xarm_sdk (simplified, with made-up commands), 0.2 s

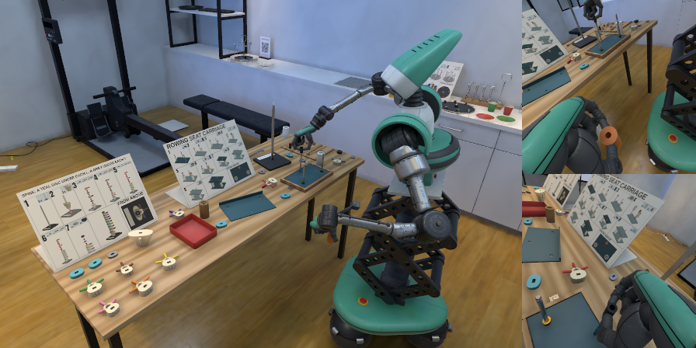R 530 -86 137, -10 32 -94, 94 34 1, 4, tips 18 33 106, 18 59 108, 7 45 63, -10 43 56, -22 42 50. L 208 400 77, -24 -25 -94, -71 71 0, 12, tips 17 -28 107, 18 -64 108, 6 -45 63, -10 -43 56, -22 -42 51. Base. Camera -54 1468 940, 40 -77 -49, -89 -46 1
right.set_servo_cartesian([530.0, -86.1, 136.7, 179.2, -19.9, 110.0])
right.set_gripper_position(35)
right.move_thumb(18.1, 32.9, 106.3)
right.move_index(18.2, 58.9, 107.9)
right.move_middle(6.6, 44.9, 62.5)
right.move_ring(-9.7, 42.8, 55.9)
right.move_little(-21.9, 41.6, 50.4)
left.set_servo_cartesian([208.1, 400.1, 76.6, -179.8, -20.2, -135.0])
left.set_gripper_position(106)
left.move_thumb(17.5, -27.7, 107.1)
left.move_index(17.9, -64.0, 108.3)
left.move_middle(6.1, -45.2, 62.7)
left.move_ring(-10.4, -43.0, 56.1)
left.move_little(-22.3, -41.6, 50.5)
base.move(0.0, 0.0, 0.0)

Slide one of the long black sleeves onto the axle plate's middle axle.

right.set_servo_cartesian([530.1, -86.0, 123.4, 179.2, -19.9, 109.9])
right.set_gripper_position(0)
right.move_thumb(17.8, 38.1, 103.7)
right.move_index(19.3, 52.9, 105.2)
right.move_middle(6.6, 44.9, 62.4)
right.move_ring(-9.9, 42.6, 56.1)
right.move_little(-21.2, 40.8, 51.2)
left.set_servo_cartesian([208.0, 399.9, 76.8, -179.8, -20.2, -135.0])
left.set_gripper_position(0)
left.move_thumb(17.7, -33.8, 104.9)
left.move_index(19.5, -53.8, 103.0)
left.move_middle(6.1, -44.5, 62.5)
left.move_ring(-10.7, -42.4, 55.8)
left.move_little(-22.0, -41.6, 50.4)
base.move(0.0, 0.1, 0.0)
